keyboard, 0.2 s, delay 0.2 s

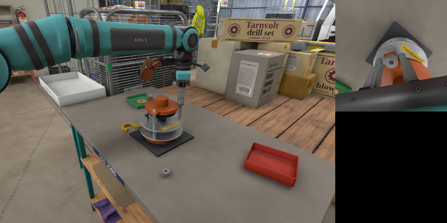R 58 288 709, 0 100 0, 4 0 -100, 33. Base. Camera 454, 1 43 90, 100 -2 0

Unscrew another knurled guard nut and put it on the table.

> e23
